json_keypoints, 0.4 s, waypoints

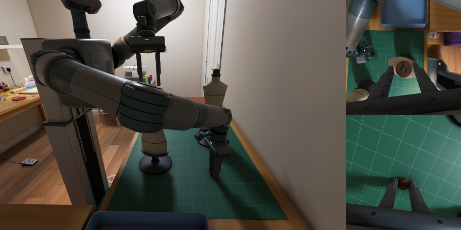R 654 -197 15, 0 0 -100, -34 94 0, 30. L 390 -150 384, 8 -28 -96, -96 -26 0, 54. Base. Camera 563 -780 528, -13 91 -40, 99 13 -2
{"right": {"points": [654.0, -197.1, 135.1, 662.2, -221.0, 15.2, 645.3, -173.9, 15.1]}, "left": {"points": [380.5, -116.2, 498.8, 354.2, -159.9, 384.1, 425.5, -140.5, 384.1]}, "base": [0.0, 0.0, 0.000]}

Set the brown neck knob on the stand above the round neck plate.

{"right": {"points": [644.3, -195.8, 209.3, 649.0, -204.7, 89.3, 641.6, -186.1, 89.3]}, "left": {"points": [378.8, -113.1, 505.9, 346.1, -158.3, 390.8, 431.5, -135.2, 391.5]}, "base": [0.0, 0.1, 0.000]}
